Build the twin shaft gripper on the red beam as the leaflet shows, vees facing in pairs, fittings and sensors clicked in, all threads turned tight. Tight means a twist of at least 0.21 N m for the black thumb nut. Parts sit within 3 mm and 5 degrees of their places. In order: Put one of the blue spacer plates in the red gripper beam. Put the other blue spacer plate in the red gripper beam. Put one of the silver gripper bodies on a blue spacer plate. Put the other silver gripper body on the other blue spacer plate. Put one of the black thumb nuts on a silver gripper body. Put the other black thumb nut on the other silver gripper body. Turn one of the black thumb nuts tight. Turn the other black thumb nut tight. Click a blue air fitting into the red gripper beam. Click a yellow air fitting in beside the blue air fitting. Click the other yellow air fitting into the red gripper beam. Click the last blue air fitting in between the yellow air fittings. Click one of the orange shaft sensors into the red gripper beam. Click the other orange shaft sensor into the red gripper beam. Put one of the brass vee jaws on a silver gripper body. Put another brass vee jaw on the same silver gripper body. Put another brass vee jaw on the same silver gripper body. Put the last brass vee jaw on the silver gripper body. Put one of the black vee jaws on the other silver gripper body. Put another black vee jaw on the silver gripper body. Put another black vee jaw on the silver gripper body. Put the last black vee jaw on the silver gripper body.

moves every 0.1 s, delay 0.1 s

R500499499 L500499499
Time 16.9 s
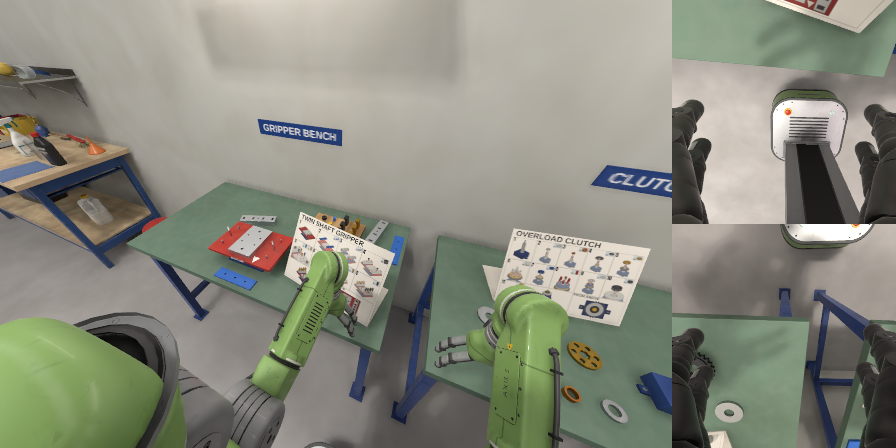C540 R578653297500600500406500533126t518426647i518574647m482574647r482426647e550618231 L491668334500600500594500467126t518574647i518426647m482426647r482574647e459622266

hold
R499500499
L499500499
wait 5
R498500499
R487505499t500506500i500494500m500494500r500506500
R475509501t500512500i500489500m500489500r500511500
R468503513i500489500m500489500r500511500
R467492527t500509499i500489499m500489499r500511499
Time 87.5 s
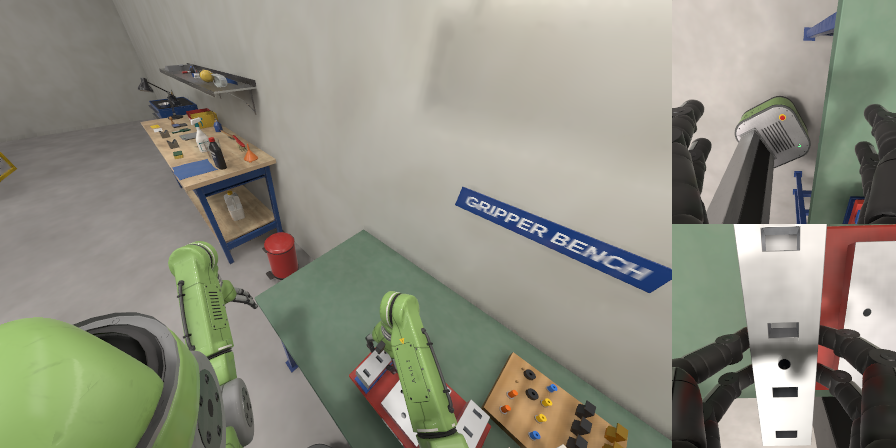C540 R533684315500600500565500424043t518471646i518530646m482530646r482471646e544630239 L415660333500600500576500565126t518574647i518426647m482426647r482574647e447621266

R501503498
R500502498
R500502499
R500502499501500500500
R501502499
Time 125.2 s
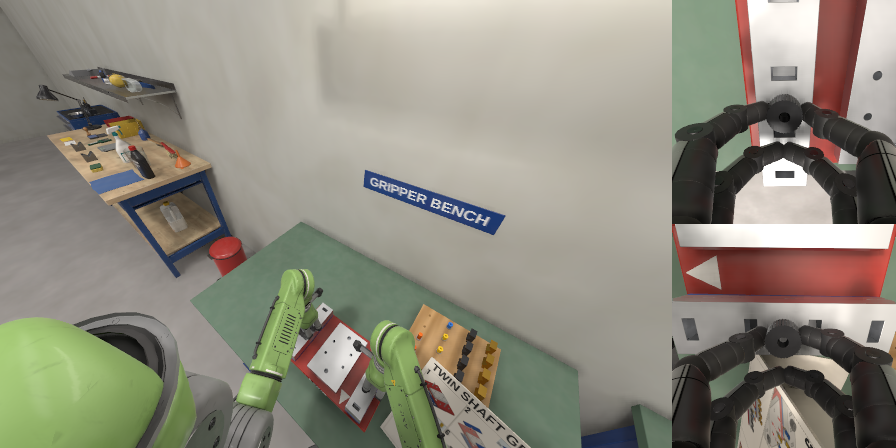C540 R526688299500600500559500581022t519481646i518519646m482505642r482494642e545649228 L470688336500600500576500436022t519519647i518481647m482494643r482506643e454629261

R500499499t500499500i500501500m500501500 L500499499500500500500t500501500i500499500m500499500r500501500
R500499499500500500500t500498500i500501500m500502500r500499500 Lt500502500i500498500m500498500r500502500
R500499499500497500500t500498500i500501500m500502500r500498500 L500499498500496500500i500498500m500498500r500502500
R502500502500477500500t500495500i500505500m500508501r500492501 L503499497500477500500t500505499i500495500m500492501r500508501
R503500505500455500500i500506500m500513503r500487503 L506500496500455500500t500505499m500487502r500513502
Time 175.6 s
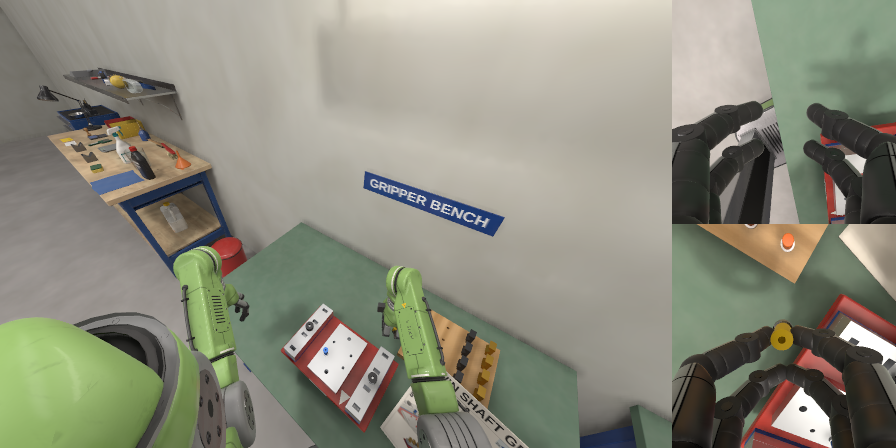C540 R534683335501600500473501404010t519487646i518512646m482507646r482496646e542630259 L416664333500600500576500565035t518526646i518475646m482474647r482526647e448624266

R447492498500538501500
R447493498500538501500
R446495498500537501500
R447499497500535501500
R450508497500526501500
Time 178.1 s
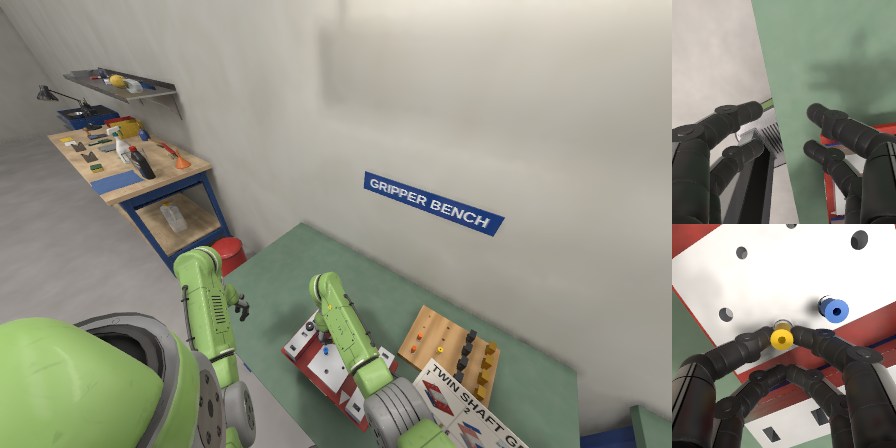C540 R492695335505600495410502457009t519487646i518512646m482507646r482496646e523629269 L416664333500600500576500565035t518526646i518475646m482474647r482526647e448624266

hold
hold
hold
R501503498t500515493i500477488m500477487r500523486
R501506498t500524487i500466478m500466476r500535475
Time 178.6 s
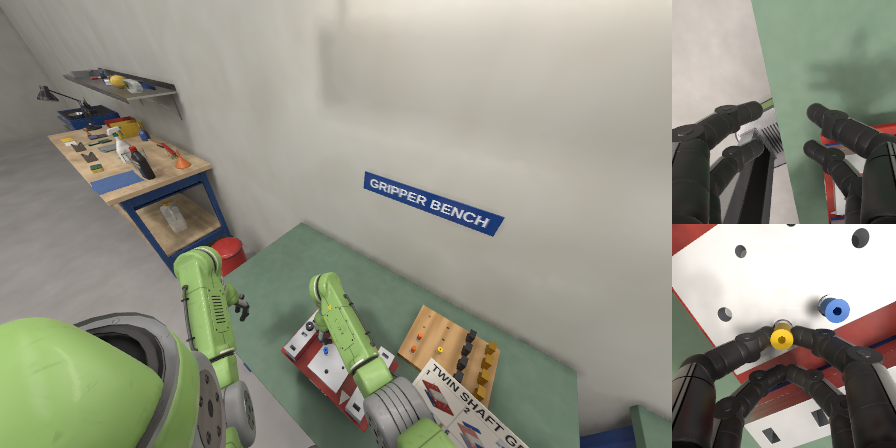C540 R492695335505600495410502457009t519487645i518511645m482507646r482496646e523629269 L416664333500600500576500565035t518526646i518475646m482474647r482526647e448624266

R501509498t500528484i500461473m500462471r500539469
R501512498m500461471
R501514498i500462475
R501515497
R501515498
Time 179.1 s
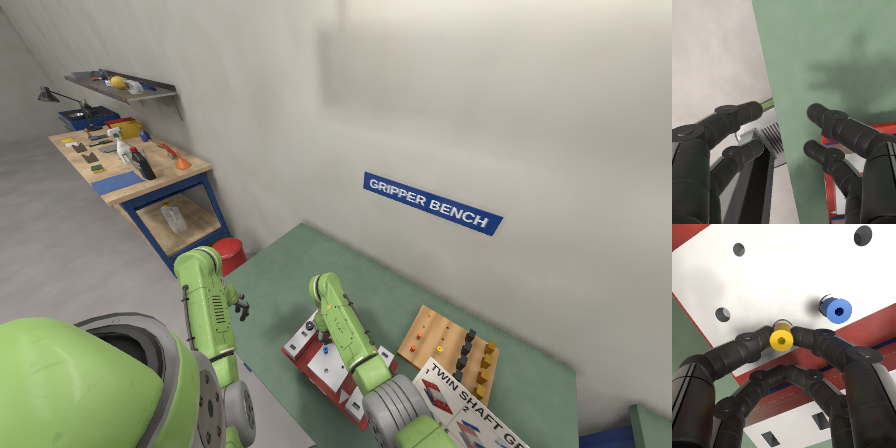C540 R491696336505600495410502457008t519487645i518511644m482506645r482497646e522629272 L416664334500600500576500565035t518526646i518475646m482474647r482526647e447624268

R501514498
R501509498
R501504498
R501500498
R501497498
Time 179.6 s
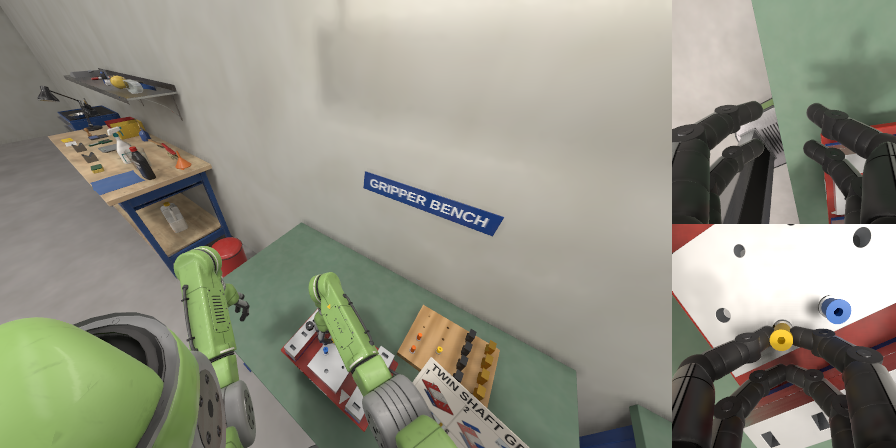C540 R492696335505600494410502457008t519487645i518511645m482506645r482497646e523629270 L416664333500600500576500565035t518526646i518475646m482474647r482526647e448624266

R501495498
R501494498
R500494499i500461473
hold
hold
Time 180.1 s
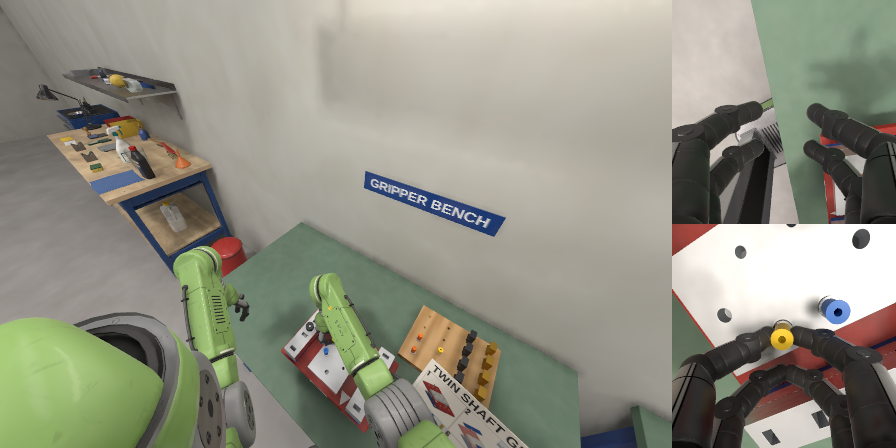C540 R492695334505600495410502457008t519487645i518511645m482506645r482497646e524630268 L416664332500600500576500565035t518526646i518475646m482474647r482526647e448624265

R500496499t500515493i500478489m500478488r500522487
R500497499t500500499i500499500m500499500r500501500
Rt500499500i500501500m500501500r500499500
Rt500499500i500501500m500501500r500499500
Rt500499499i500501499m500501499r500499499
R501498498t500498499i500502499m500502499r500498499
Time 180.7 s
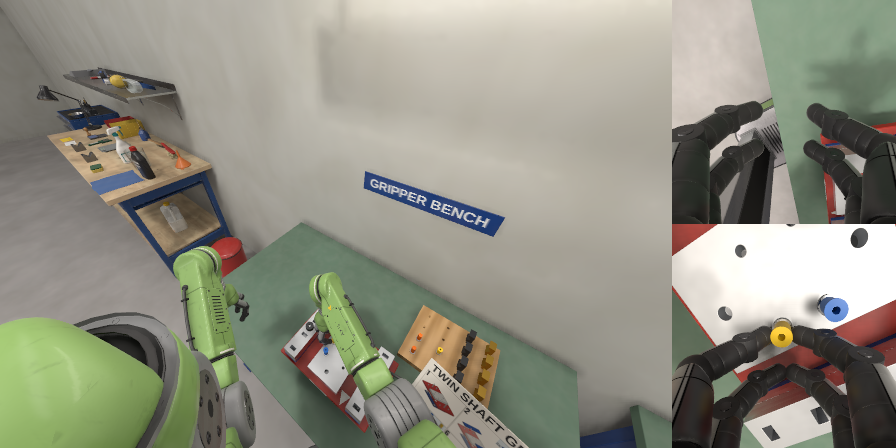C540 R492694335505600495410502457013t519484646i518514646m482509646r482494646e523629269 L416664333500600500576500565035t518526646i518475646m482474647r482526647e448624266

R501489498t500491500i500509500m500512500r500488500
R501478498t499485501i500512501m500516501r500481501
R502464498t499488501i500510501
R503454498t500496501
R504449498t500503500r500495500
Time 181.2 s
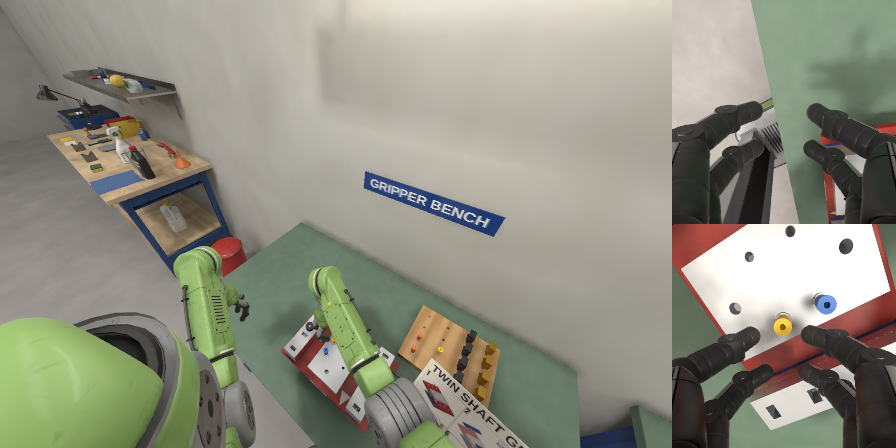C540 R492680335504600496410502457039t518470646i518525646m482524647r482476647e524626268 L416664333500600500576500565035t518526646i518475646m482474647r482526647e448624266

R505448498
R508448498m500501500
R512448497t500501500
R518451496
R524454495499500500500
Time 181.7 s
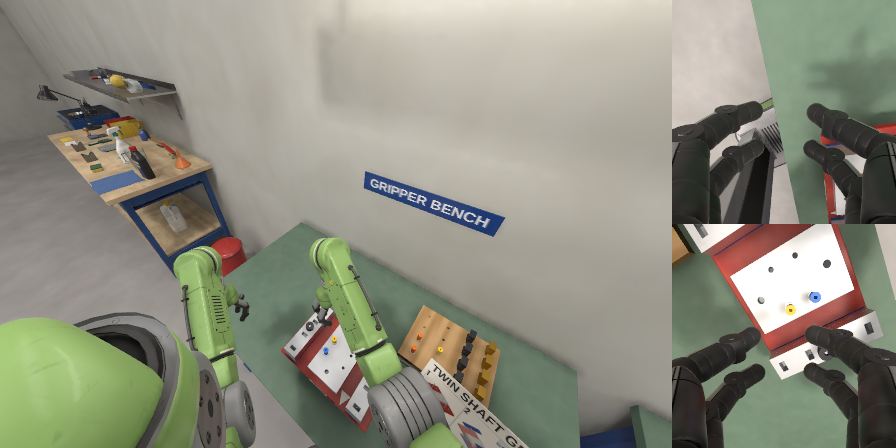C540 R498652334504600496410502457035t518474646i518525647m482525647r482475647e525612269 L416664333500600500576500565035t518526646i518475646m482474647r482526647e448624266

R535465493
R545478491
R551492490
R553503490500500500500
R552511489
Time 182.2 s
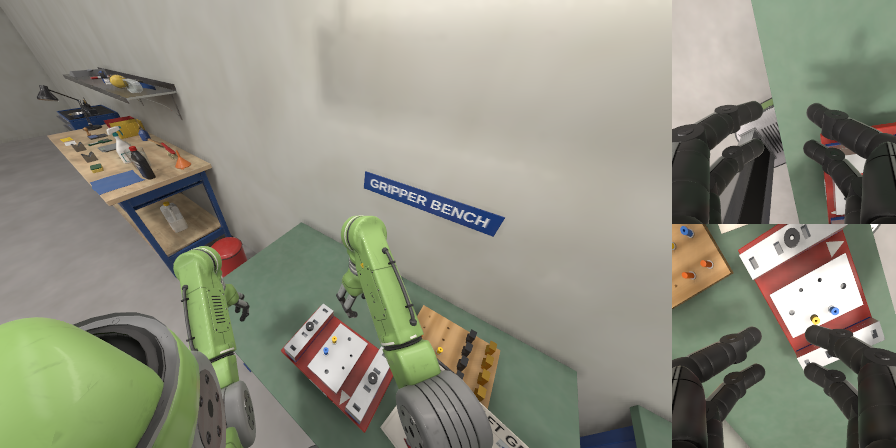C540 R518642331503600496410501457035t518474646i518525647m482526647r482474647e537604262 L416664333500600500576500565035t518526646i518475646m482474647r482526647e448624266

R551514488
R550518487500500499500
R549521486
R548523486500500500500
R547523490
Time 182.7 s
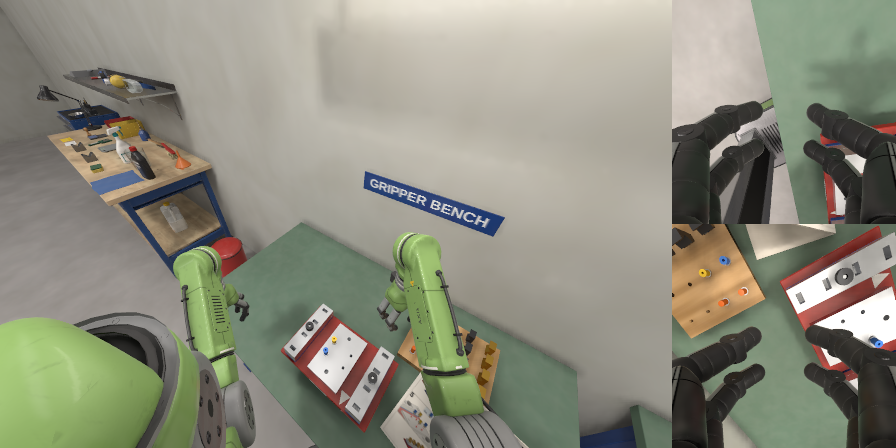C540 R544651325502600497410501457035t518474646i518525647m482526647r482474647e546613252 L416664333500600500576500565035t518526646i518475646m482474647r482526647e448624266

R548521496501500500500e514511495
R549517502e514506501
R549514509501500500500e516503510
R548513515
R542521516502500500500
